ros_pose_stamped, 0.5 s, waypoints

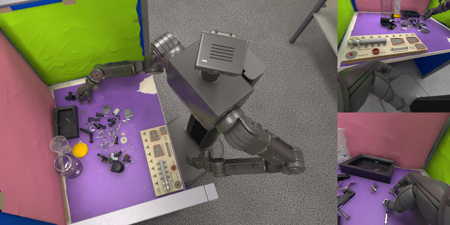R 418 -464 12, 31 42 -85, 81 -59 0, 12, tips 13 22 104, 13 56 105, 5 37 58, -8 34 52, -18 33 47. L 120 127 41, -48 -49 -73, -88 30 38, 81, tips 13 10 103, 18 -89 104, 3 -90 105, -11 -90 102, -24 -88 86. Base. Camera 457 249 1385, -25 -26 -93, -79 61 4
right_pose: {position: {x: 0.4179, y: -0.4642, z: 0.0120}, orientation: {x: -0.857, y: -0.438, z: -0.241, w: 0.123}}
right_gripper: {position: 0.0121}
right_thumb: {thumb_x: 0.0134, thumb_y: 0.0220, thumb_z: 0.1044}
right_index: {index_x: 0.0128, index_y: 0.0563, index_z: 0.1052}
right_middle: {middle_x: 0.0049, middle_y: 0.0370, middle_z: 0.0576}
right_ring: {ring_x: -0.0082, ring_y: 0.0337, ring_z: 0.0516}
right_little: {little_x: -0.0180, little_y: 0.0332, little_z: 0.0467}
left_pose: {position: {x: 0.1198, y: 0.1266, z: 0.0414}, orientation: {x: 0.590, y: -0.718, z: 0.039, w: 0.368}}
left_gripper: {position: 0.0806}
left_thumb: {thumb_x: 0.0127, thumb_y: 0.0104, thumb_z: 0.1033}
left_index: {index_x: 0.0177, index_y: -0.0890, index_z: 0.1043}
left_middle: {middle_x: 0.0033, middle_y: -0.0895, middle_z: 0.1052}
left_ring: {ring_x: -0.0105, ring_y: -0.0901, ring_z: 0.1021}
left_little: {little_x: -0.0237, little_y: -0.0879, little_z: 0.0857}
base: {forward: 0.0000, left: 0.0000, turn_left: 0.000}

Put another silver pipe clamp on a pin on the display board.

right_pose: {position: {x: 0.4179, y: -0.4642, z: 0.0220}, orientation: {x: -0.857, y: -0.439, z: -0.241, w: 0.122}}
right_gripper: {position: 0.0000}
right_thumb: {thumb_x: 0.0124, thumb_y: 0.0259, thumb_z: 0.1031}
right_index: {index_x: 0.0128, index_y: 0.0530, index_z: 0.1050}
right_middle: {middle_x: 0.0049, middle_y: 0.0369, middle_z: 0.0574}
right_ring: {ring_x: -0.0082, ring_y: 0.0345, ring_z: 0.0506}
right_little: {little_x: -0.0178, little_y: 0.0340, little_z: 0.0465}
left_pose: {position: {x: 0.1196, y: 0.1267, z: 0.0415}, orientation: {x: 0.590, y: -0.718, z: 0.039, w: 0.368}}
base: {forward: -0.0002, left: -0.0001, turn_left: 0.000}
